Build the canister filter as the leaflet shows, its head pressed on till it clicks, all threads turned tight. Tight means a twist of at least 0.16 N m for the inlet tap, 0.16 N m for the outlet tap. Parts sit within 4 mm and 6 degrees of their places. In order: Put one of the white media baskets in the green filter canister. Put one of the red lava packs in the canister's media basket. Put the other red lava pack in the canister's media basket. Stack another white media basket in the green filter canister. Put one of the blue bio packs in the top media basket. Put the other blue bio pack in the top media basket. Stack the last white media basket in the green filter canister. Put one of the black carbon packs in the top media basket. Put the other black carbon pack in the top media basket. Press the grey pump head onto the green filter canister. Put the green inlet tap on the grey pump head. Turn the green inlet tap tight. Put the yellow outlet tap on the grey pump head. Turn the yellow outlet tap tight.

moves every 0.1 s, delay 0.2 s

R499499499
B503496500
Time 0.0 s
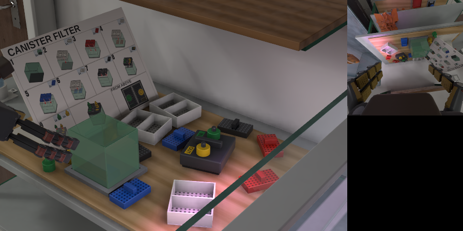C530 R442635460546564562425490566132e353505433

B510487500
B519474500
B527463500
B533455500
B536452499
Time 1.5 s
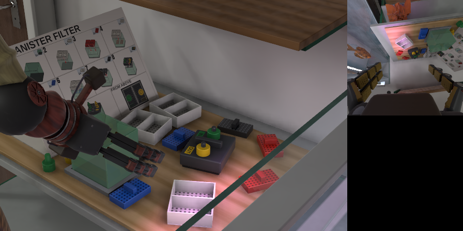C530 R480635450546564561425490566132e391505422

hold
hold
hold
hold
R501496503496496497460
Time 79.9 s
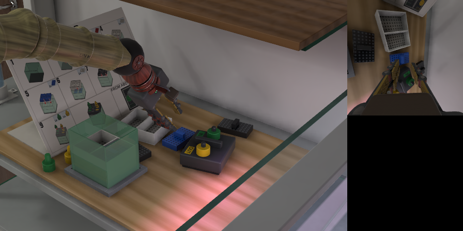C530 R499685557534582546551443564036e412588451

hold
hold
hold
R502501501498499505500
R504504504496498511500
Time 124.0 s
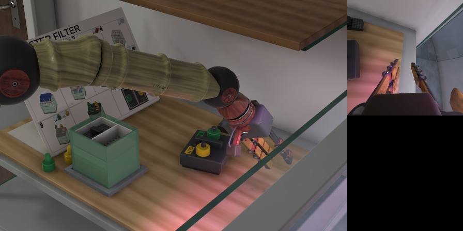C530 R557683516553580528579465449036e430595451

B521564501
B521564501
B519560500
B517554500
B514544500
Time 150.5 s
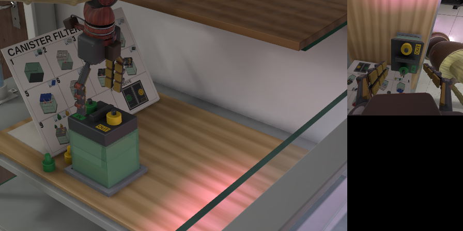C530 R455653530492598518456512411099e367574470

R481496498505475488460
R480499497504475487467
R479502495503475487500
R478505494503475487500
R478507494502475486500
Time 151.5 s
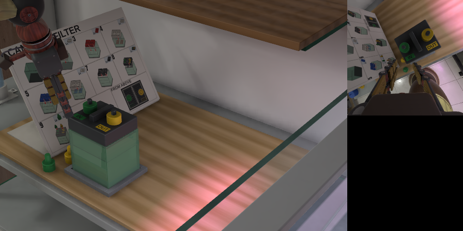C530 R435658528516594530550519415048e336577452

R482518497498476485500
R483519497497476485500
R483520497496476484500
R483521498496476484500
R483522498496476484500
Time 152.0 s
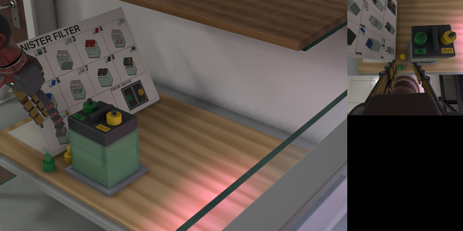C530 R426668527527590534583496444048e326583442

R483522497495477484500
R484521498495478484500
R484520498495479485500
R487516498496483488500
R491511498497489492500
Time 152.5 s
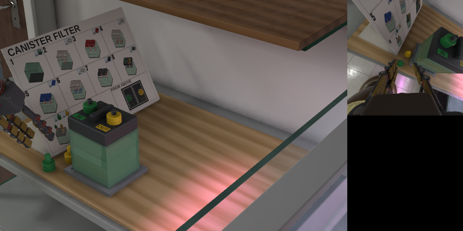C530 R417679527537584539593468482048e321589430

R496505499498494496500
R499501500
hold
R500499499
hold
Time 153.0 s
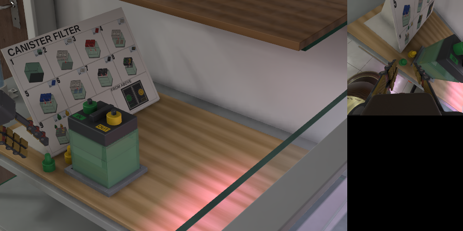C530 R415683527539583541591460494048e321591426

R501500500498500502500
R503503502494500506500
R506507506489500510500
R509510508485500514500
R510512509483500516500
R510513509483501516500
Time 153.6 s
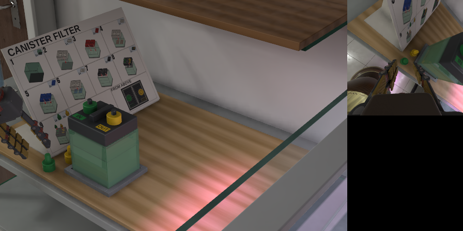C530 R417685529528591529596471498048e331584438

R509513508484501515500
R507512506485500514500
R505513504488500511500
R503516502493500507500
R501517500497500503500
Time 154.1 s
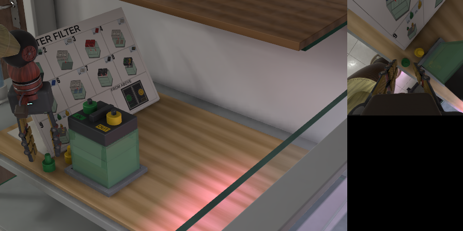C530 R421693533503600503600497502048e354577462

R500514499
R499510499
R500506499
R500503499
hold
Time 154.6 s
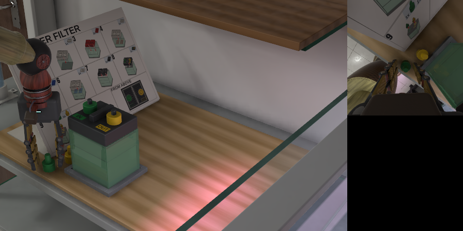C530 R421700533500600500600500502048e359577468

R500499499500500500460
R500498499500500500460
R500498499500500500460
hold
R500499498500500500460
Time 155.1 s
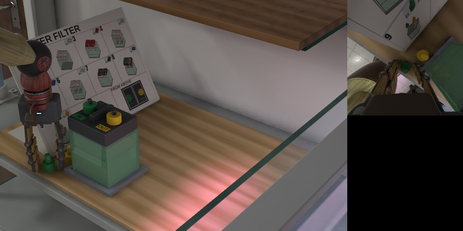C530 R421700533500600500600500502045e359577468

R500499498500500500462
hold
hold
hold
hold
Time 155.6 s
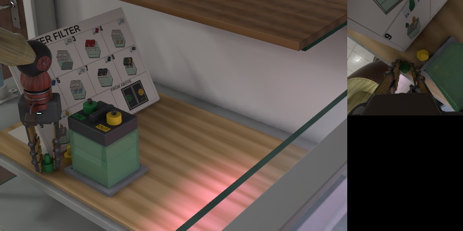C530 R421700533500600500600500502030e359577468

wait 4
R500485499500499500500
R502471500500496500500
R506456502501489500500
R510451504500482501500
R513448506500477501500
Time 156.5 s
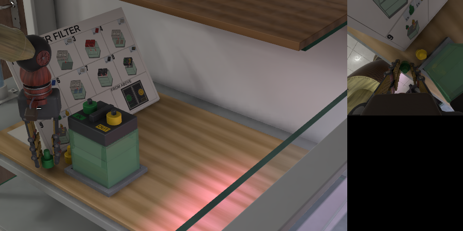C530 R422693534500600500600500506030e357576465

R515450506500474500500
R516453505500473500500
R518455504500473500500
R520457503500473500500
R523460501500472500500
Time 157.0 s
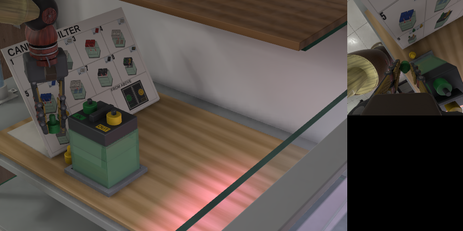C530 R429669536499600500589501546030e357575465

R526465498500472500500
R528470497500472500500
R529476497500473499500
R529482498500475499500
R523492498500480499500
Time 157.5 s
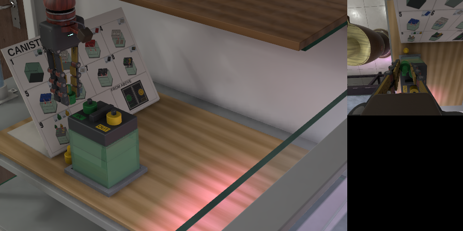C530 R441651537498600500557501582030e363574470

R516500498500486499500
R507502498500493499500
R502501498
R500499499
hold
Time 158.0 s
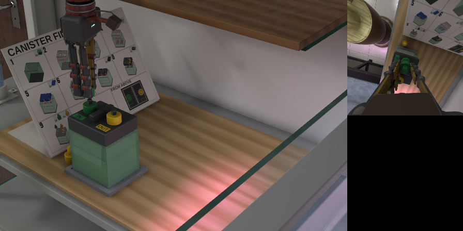C530 R450649536499600499534501594030e367574473

hold
R501501499
R501503499
R501506499500499499500
R500506498
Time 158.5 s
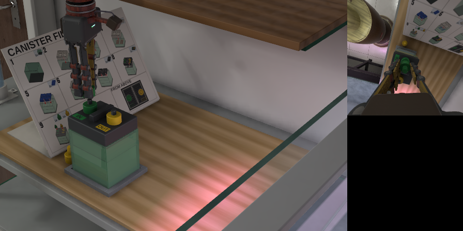C530 R450650537499600499534501594030e367574473

R499506498500500500500
R499505498
R500504499
R500502499
hold
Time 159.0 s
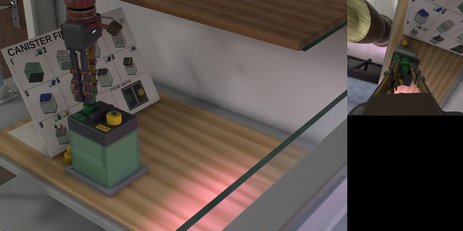C530 R450653536500600499534501594030e367574473

hold
R500500499500516500500
R500500499500533500500
R500500499500548500500
R500500499500555500500
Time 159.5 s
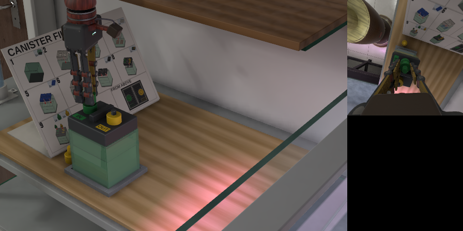C530 R450654537500600499546501589030e367574473

R500500498500559500500
R500500498500559500500
R500500498500559500500
R499500498500560500500
R499500499500560500500
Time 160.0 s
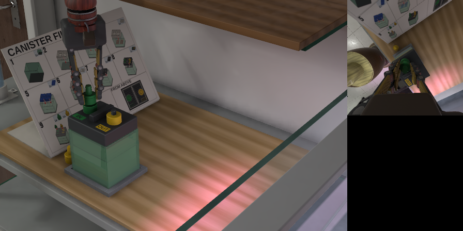C530 R450654537500600499599500513030e367574473

R499500499500560500500
R499500499500559500500
R499500499500559500500
R499500499500560500500
R499500499500560500500
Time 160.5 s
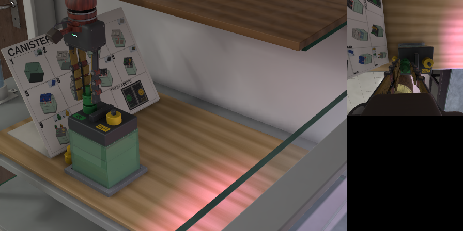C530 R451654536500600500562500422030e367575473

R499500499500560500500
R499499499500559499500
R499499500500559499500
R499499500500560500500
R499499500501560500500
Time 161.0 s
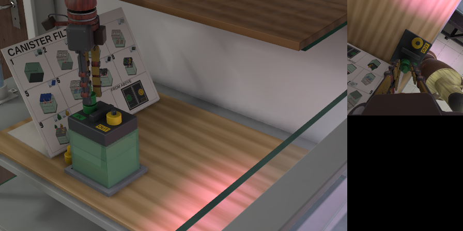C530 R450654536500600499465500406030e367575473

R499499500501560500500
R499499500500559500500
R500499500500559500500
R500499500501559499500
R500499500501558499500
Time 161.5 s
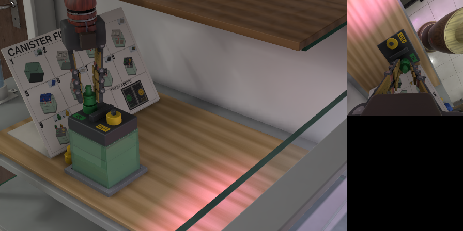C530 R450654536500600499402500482030e367575473

R500499500500551499500
R500499500500540500500
R500499499501523499500
R500499499500509499510
hold
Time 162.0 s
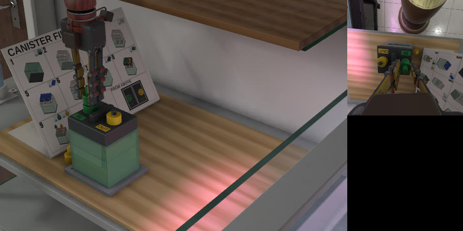C530 R450654536500600499419500558030e368575473

R500499499500500500500
hold
hold
hold
R499498499500498500500
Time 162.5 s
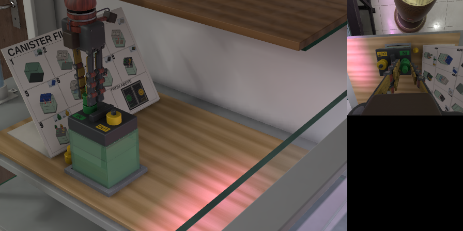C530 R450654537500600499424500565037e367575473

R500498499500484500500
R500498499500468500500
R500498498500454500500
R499498498500446500500
R500499498500442500500
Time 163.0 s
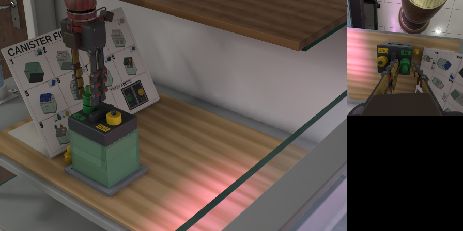C530 R450654537500600499408500540040e367575473

R500499499500442500500
R500499498500442500500
R500498498500442500500
R500498498500441500500
R500498499500441500500
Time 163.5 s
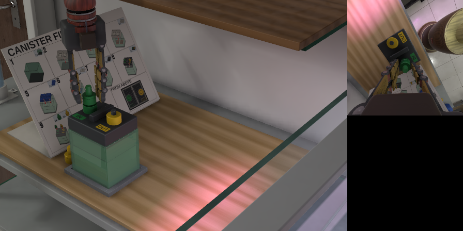C530 R450654537501600499417500444040e367575473

R499499499500441501500
R499499499500442501500
R500499498500442500500
R500498498500442500500
R500498498500441500500
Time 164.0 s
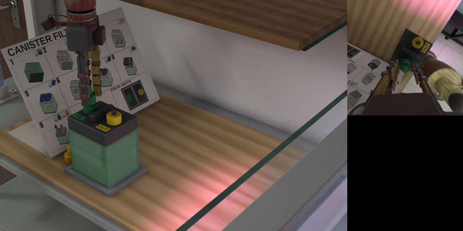C530 R450654537500600500505500400040e367575473

R500498499500441500500
R500499499500441500500
R499499499500442500500
R499499499500442500500
R500498499500442500500
